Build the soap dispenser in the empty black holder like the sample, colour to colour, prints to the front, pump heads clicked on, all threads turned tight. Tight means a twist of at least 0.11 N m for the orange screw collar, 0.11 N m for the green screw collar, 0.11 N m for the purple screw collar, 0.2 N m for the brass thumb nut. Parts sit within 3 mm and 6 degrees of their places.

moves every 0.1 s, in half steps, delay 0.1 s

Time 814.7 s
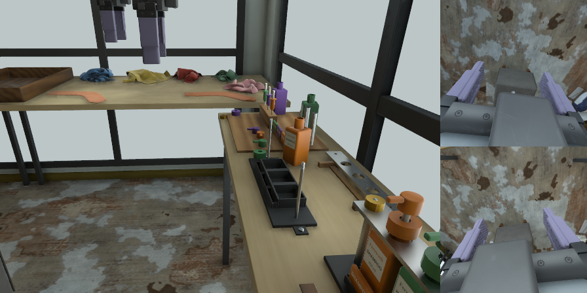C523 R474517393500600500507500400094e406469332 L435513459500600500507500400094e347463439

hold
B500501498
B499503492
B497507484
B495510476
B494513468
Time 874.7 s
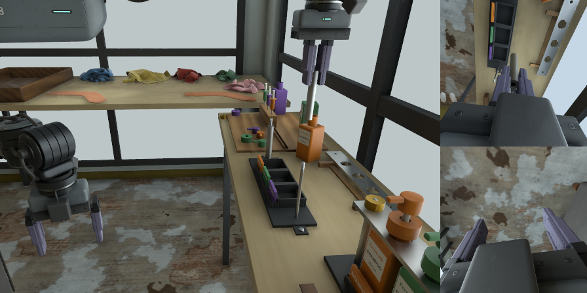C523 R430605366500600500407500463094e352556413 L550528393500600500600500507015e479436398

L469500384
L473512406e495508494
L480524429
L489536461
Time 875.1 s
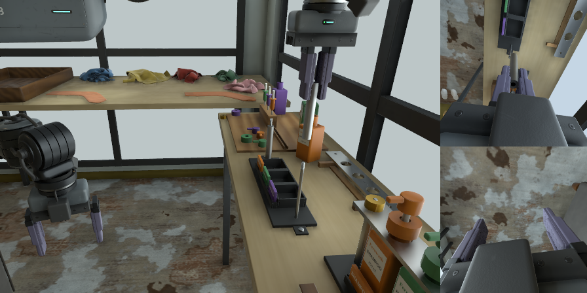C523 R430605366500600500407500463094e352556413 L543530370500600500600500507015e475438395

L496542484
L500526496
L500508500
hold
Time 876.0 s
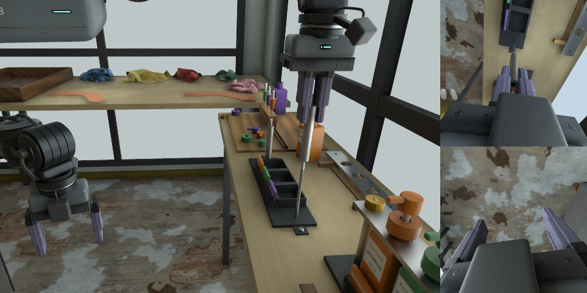C523 R430605366500600500407500463094e352556413 L542538366500600500600500507015e476443393

L500534500
L500550500
L500536500
L500512500
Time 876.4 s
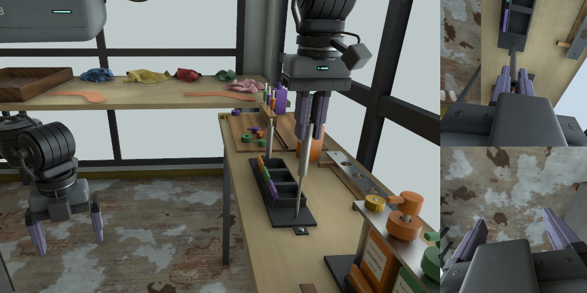C523 R430605366500600500407500463094e352556413 L542546366500600500600500507015e477447392

hold
hold
L499516503
L499534503
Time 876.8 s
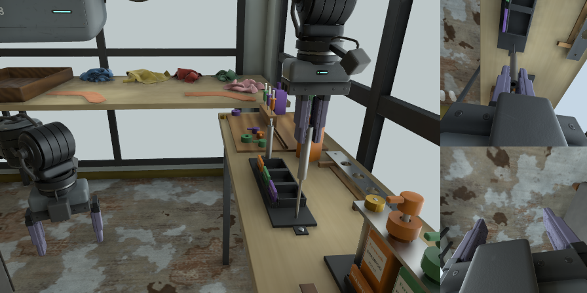C523 R430605366500600500407500463094e352556413 L542547366500600500600500507015e477448392

L500552500
L502564499
L500570500
L500564500
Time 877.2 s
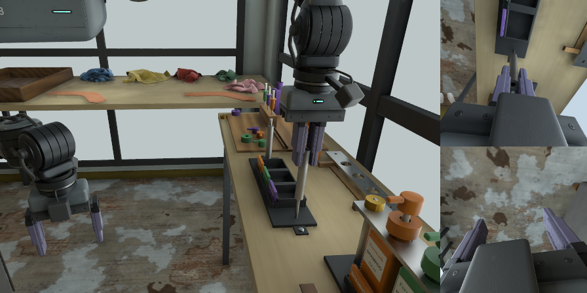C523 R430605366500600500407500463094e352556413 L542560366500600500600500507015e479455390

L500548500
L500530500
L500514500
hold
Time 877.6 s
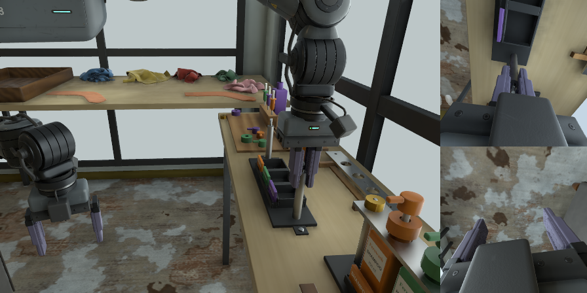C523 R430605366500600500407500463094e352556413 L542569366500600500600500507015e480462390

hold
L500502500500500500526
hold
hold
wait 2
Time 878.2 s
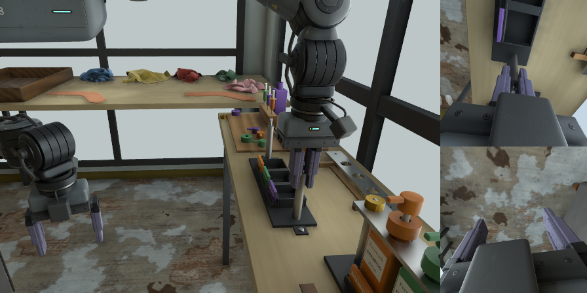C523 R430605366500600500407500463094e352556413 L542569366500600500600500507022e481463390

hold
hold
hold
L500488500e502482504
L500470500e497472504
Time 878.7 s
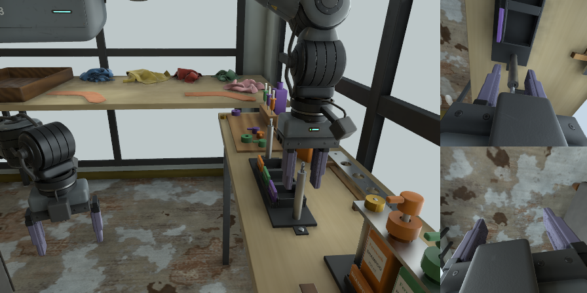C523 R430605366500600500407500463094e352556413 L542569366500600500600500507041e481463390

L500444500
L499416498
L503410505
L507426519
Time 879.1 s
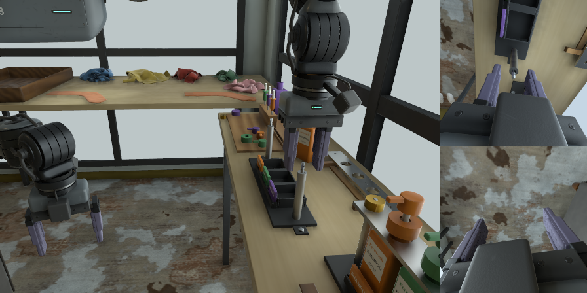C523 R430605366500600500407500463094e352556413 L542557366500600500600500507041e479454391

L515452544
L523478573
L532492596
L537496605
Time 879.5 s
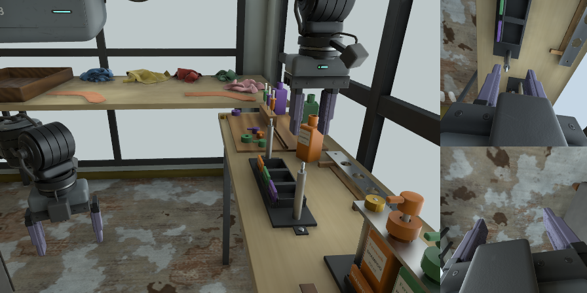C523 R430605366500600500407500463094e352556413 L545546376500600500600500507041e478447393

L539498610
L538498613e542496521
L537498614e547494526
L538498611
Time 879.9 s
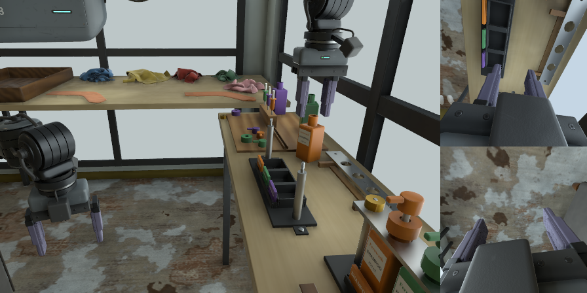C523 R430605366500600500407500463094e352556413 L554545400500600500600500507041e485446396

L538498611
L538498611
L533506597
L524518575
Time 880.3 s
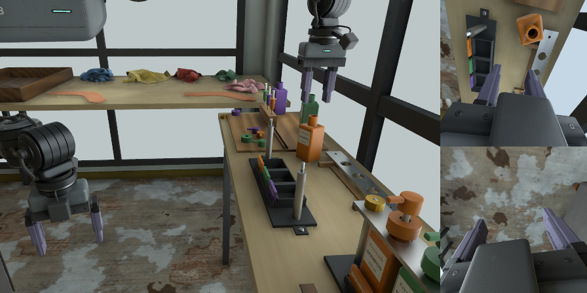C523 R430605366500600500407500463094e352556413 L562544425500600500600500507041e497447403

L515530548
L509540522
L504534507
hold
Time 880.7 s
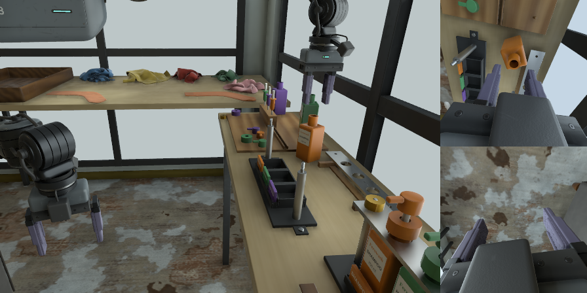C523 R430605366500600500407500463094e352556413 L567550436500600500600500507041e505452408

L500502500
hold
hold
L500510500
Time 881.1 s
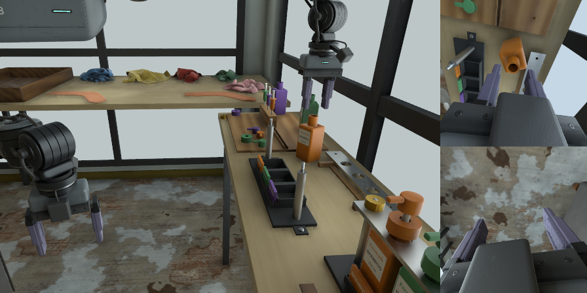C523 R430605366500600500407500463094e352556413 L567552436500600500600500507041e506453408

L500522500
L500536500
L499544498
L499540498
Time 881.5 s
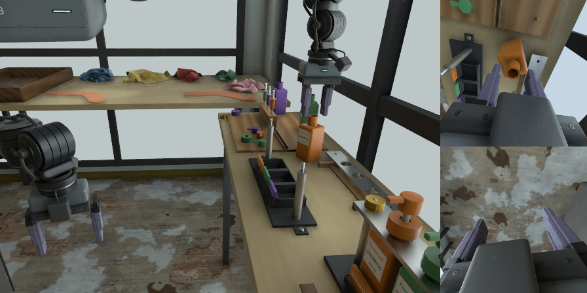C523 R430605366500600500407500463094e352556413 L567558436500600500600500507041e507456408

L500528500e506510504
L501514502
hold
hold
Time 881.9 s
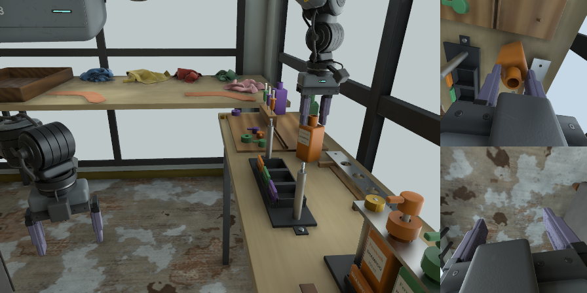C523 R430605366500600500407500463094e352556413 L567564436500600500600500507041e508459408

hold
L500500500500500500474
hold
hold
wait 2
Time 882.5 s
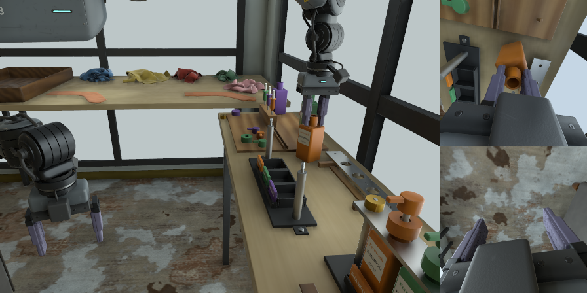C523 R430605366500600500407500463094e352556413 L567564436500600500600500507024e508459408

hold
L497488499
L496470497
L486448485500508500500
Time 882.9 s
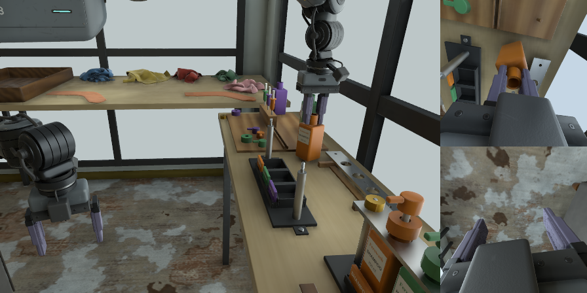C523 R430605366500600500407500463094e352556413 L566562436500600500600500507024e508458408

L467428470500518500500
L450416458500524500500
L441412449500528500500
L442420451501528502500e423446471
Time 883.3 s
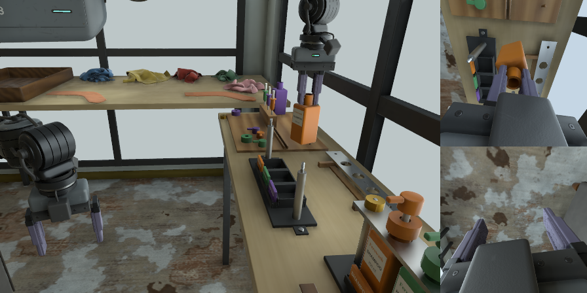C523 R430605366500600500407500463094e352556413 L558545429501600500600499493024e497450402

L446432455501526502500e432436489
L454462462501522502500e445456492
L462504468500518500500e461494484
L462546470500518500500e472526476
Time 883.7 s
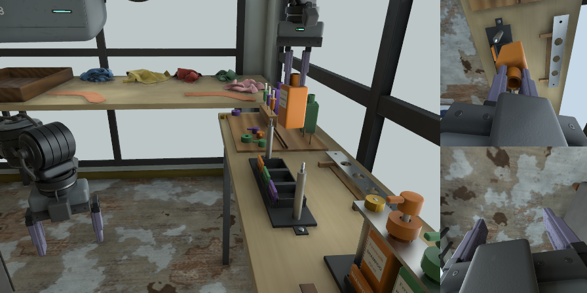C523 R430605366500600500407500463094e352556413 L547534420500600500597500474024e482438398

L462574470500518500500
L469578473500514500500
L479560481500510500500
L491536491
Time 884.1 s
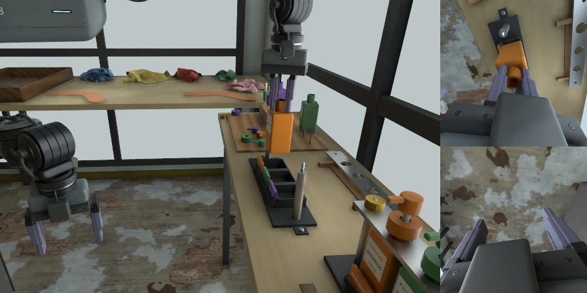C523 R430605366500600500407500463094e352556413 L539549414500600500593500463024e476447392

L496514497
hold
hold
hold
L502508499
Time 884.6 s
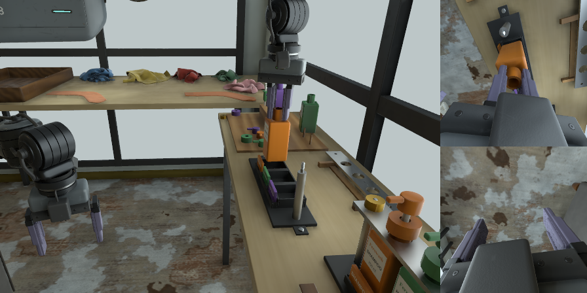C523 R430605366500600500407500463094e352556413 L538552413500600500592500462024e476450391

L501516497
L499516498
L500512500
L503510501
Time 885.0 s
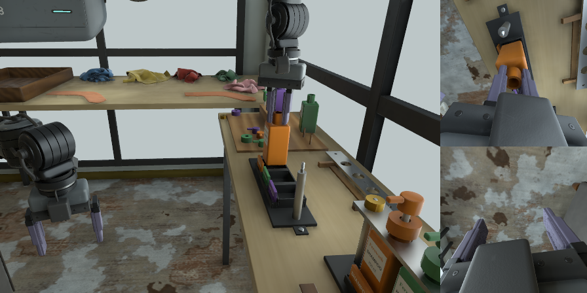C523 R430605366500600500407500463094e352556413 L538555413500600500592500462024e477451391

L503510501
L501516502
L501520502
L501522502
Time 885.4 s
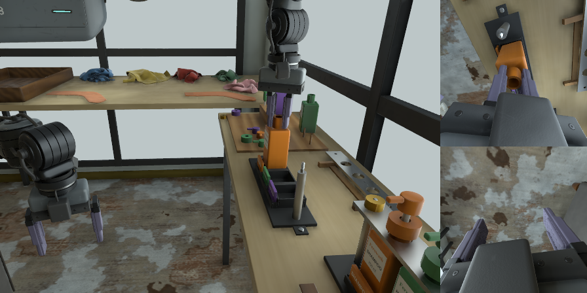C523 R430605366500600500407500463094e352556413 L539558413500600500592500462024e478453390

L501520502
L503512501
L503504501
hold
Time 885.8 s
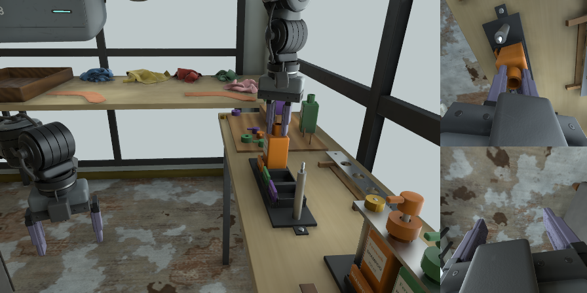C523 R430605366500600500407500463094e352556413 L539562413500600500592500462024e479456390

hold
L500502500499500498517
hold
hold
hold
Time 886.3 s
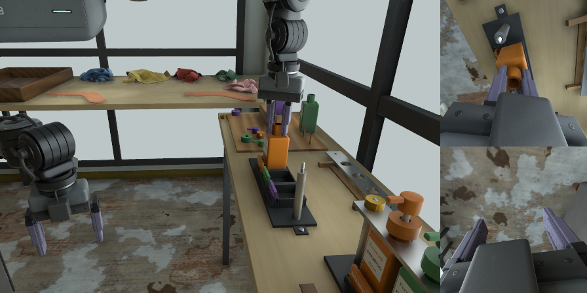C523 R430605366500600500407500463094e352556413 L539562414500600500592500462026e479456390

hold
hold
L500488500
L500466500e496472506
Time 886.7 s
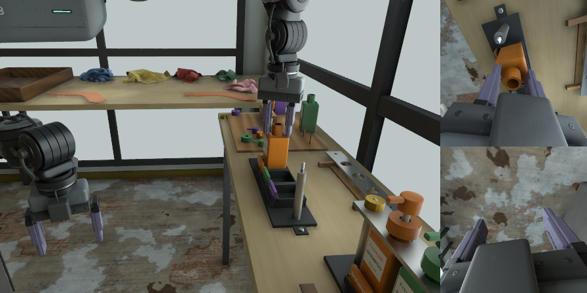C523 R430605366500600500407500463094e352556413 L539562414500600500592500462041e479456390

L504444503
L506428508
L513436527
L527462554
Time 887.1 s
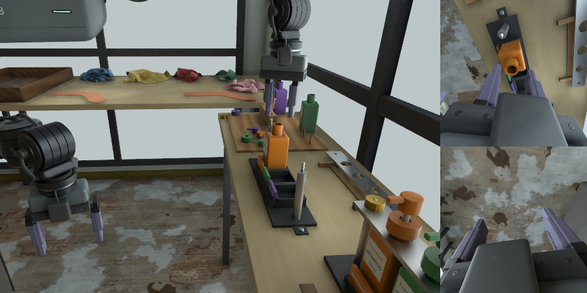C523 R430605366500600500407500463094e352556413 L540548415501600499592499461041e477448392

L543486581
L555496602
L560500611e591504553
L561500613e591506562
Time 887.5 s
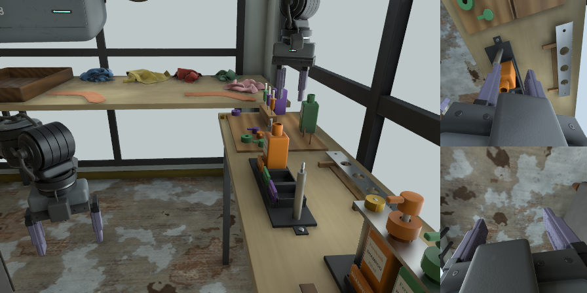C523 R430605366500600500407500463094e352556413 L550545434500600500592500462041e489447398

L561500613e588510568
L559502614e582510575
L558500612
L560500611
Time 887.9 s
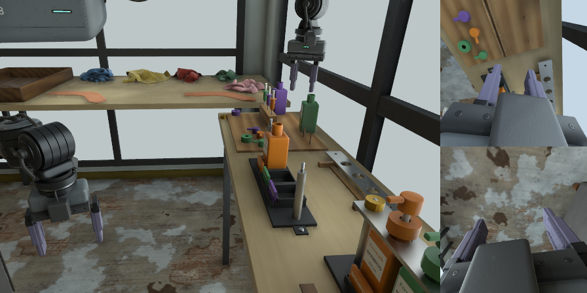C523 R430605366500600500407500463094e352556413 L564545459500600499592500462041e509448413

L558502607
L555506602
L544516583
L529526553
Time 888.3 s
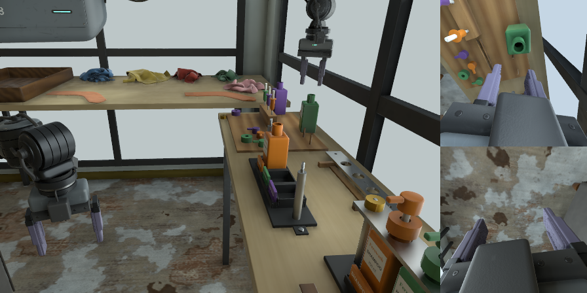C523 R430605366500600500407500463094e352556413 L577546482500600500592500462041e524452433

L514526524
L504512507
L501502502
hold
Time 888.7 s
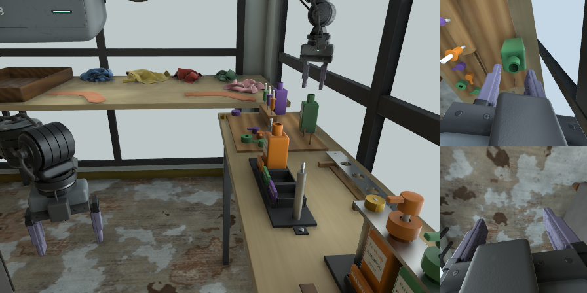C523 R430605366500600500407500463094e352556413 L579550487500600499592500462041e528455441

hold
L499512498
L499524498
L500536500
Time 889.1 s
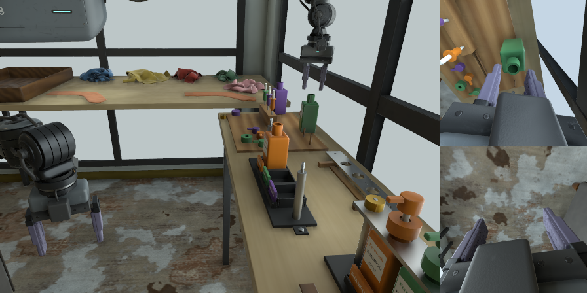C523 R430605366500600500407500463094e352556413 L580552487500600500592500462041e528456441

L500544500
L500538500
L500526500
L500514500
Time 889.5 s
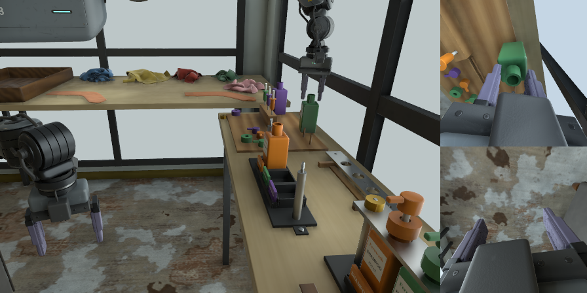C523 R430605366500600500407500463094e352556413 L580560487500600500592500462041e529460442

hold
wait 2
L499500498500500500475
hold
hold
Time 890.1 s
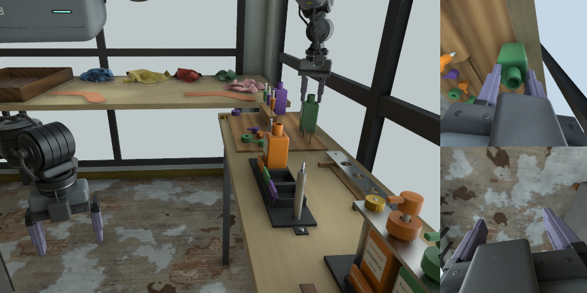C523 R430605366500600500407500463094e352556413 L580561487500600500592500462041e530461442

hold
hold
hold
L500490500500500500491
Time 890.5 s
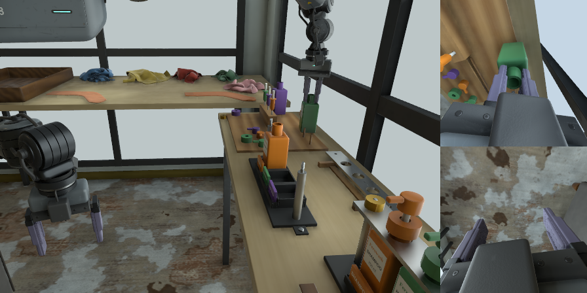C523 R430605366500600500407500463094e352556413 L580561487500600500592500462024e530461442

L500472500
L495448485e488468481
L486428462500498500500e476452461
L475426436501496502500e463448440
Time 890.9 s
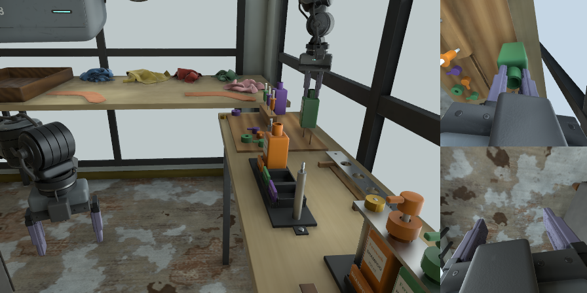C523 R430605366500600500407500463094e352556413 L579555486500600500592500462023e528458440

L464440415501494502500
L458452403500494500500
L455458397500494500500
L455460397501494502500e429444439
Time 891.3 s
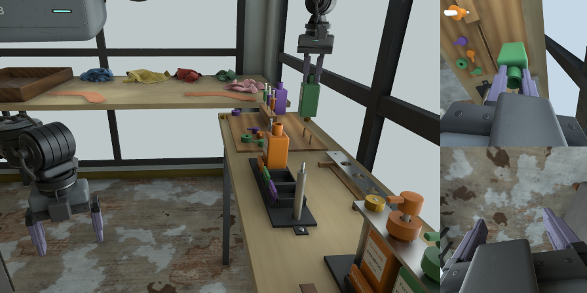C523 R430605366500600500407500463094e352556413 L571541469501600500594499465023e517447424

L456460399499494503500e426440450
L458458398498494501500e423456449
L455460397500494500500e421468450
L455460397500494500500e420470457
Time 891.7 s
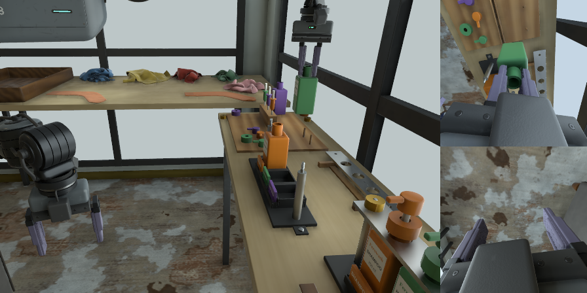C523 R430605366500600500407500463094e352556413 L561532446500600500595500470023e501437411

L455460397500496500500
L457466396501494502500
L456476394499494503500
L456490399498494501500
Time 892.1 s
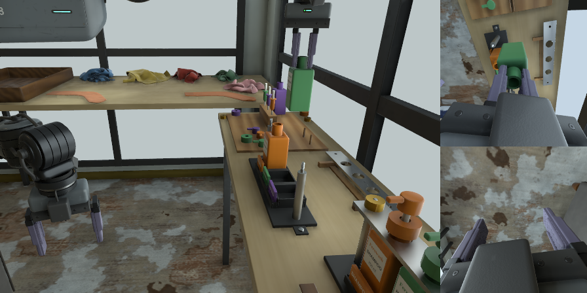C523 R430605366500600500407500463094e352556413 L551524423500600500597500474023e483431402

L459506409
L468534427500496500500
L479570448e489532479
L487594466
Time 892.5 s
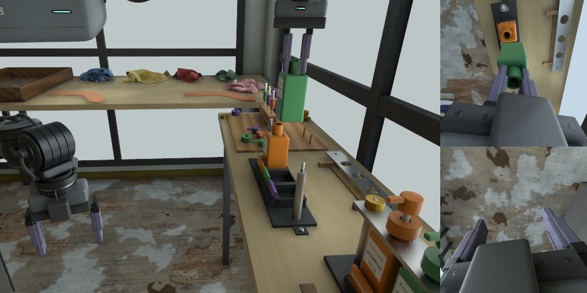C523 R430605366500600500407500463094e352556413 L542526403500600500597500478023e471433397

L492604479
L495592489499498498500
L497566495
L501538497
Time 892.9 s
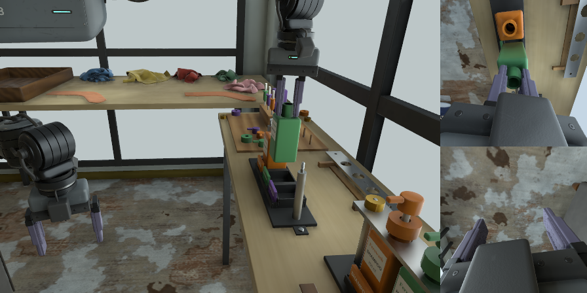C523 R430605366500600500407500463094e352556413 L540547398500600500598500479023e473444392

Le504516496
hold
L500500500
hold
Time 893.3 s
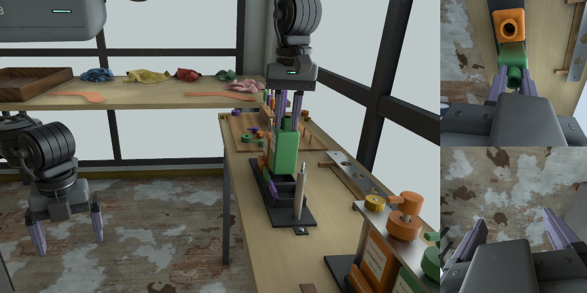C523 R430605366500600500407500463094e352556413 L540552397500600500598500479023e474448391

L498504501
L500512500
L500516500
L499514498
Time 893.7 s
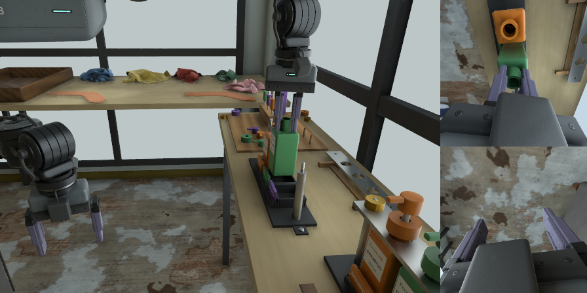C523 R430605366500600500407500463094e352556413 L540553397500600500598500479023e474449390

L499510498
L500510500
L501512502
L501518502
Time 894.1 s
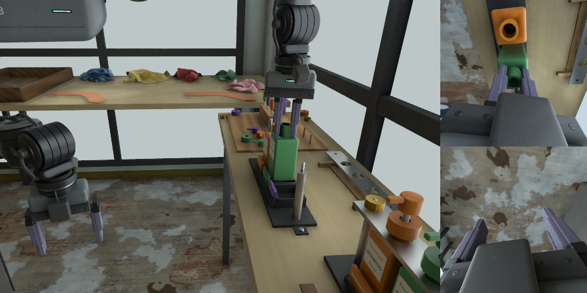C523 R430605366500600500407500463094e352556413 L539556397500600500598500479023e474451390

L501522502
L502522504
L501516502
L501508502
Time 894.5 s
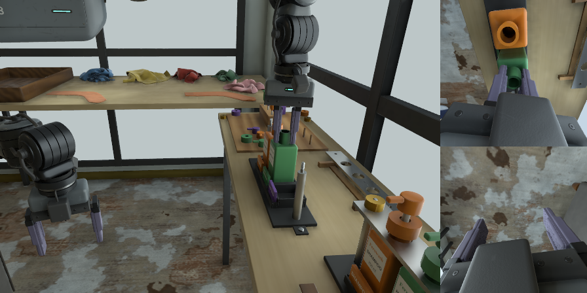C523 R430605366500600500407500463094e352556413 L540561397500600500598500479023e476454390

hold
hold
L500502500500500500518
hold
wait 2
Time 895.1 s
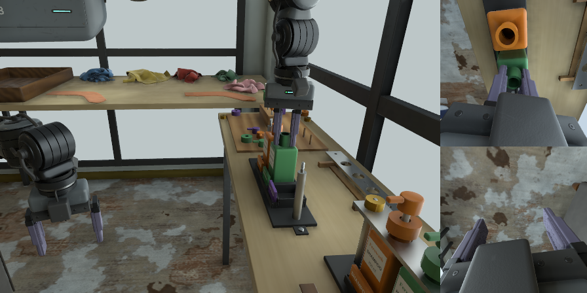C523 R430605366500600500407500463094e352556413 L540561397500600500598500479023e476454390

hold
hold
L500488500
L500470500
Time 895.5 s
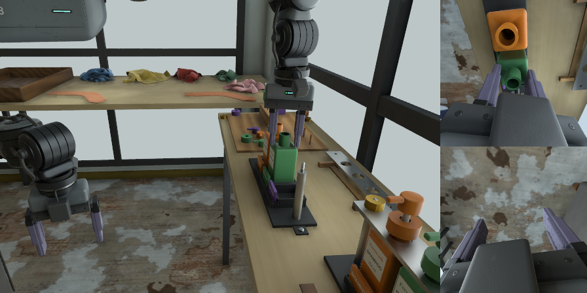C523 R430605366500600500407500463094e352556413 L540562398500600500598500479041e476454390

L501448502
L501430506500502500500
L504434522500506500500
L508458547500512500500
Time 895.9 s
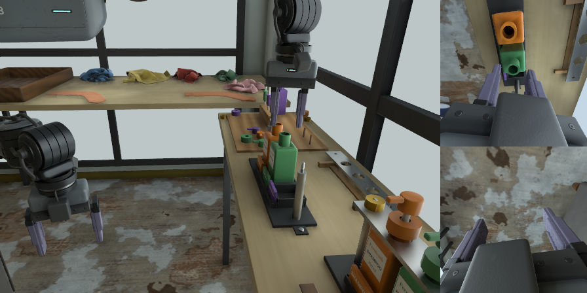C523 R430605366500600500407500463094e352556413 L540549399501600499597499478041e474448391

L512482577500520500500e524490513
L515494602501526502500e539496516
L517498614501528502500e552506519
L519500618500530500500e558510522
